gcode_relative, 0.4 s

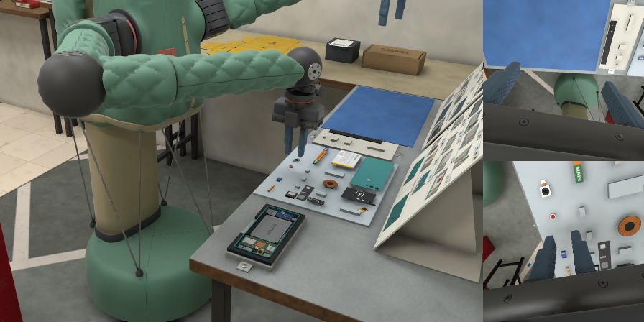R 678 -142 66, 0 -1 -100, 99 17 0, 22. L 694 317 317, 0 0 -100, 0 -100 0, 110. Camera 1212 -1102 600, -52 72 -46, 80 60 3

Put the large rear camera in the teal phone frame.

T1 G91 G1 X-18.1 Y46.2 Z-18.1
T2 G91 G1 X-0.2 Y0.4 Z0.0
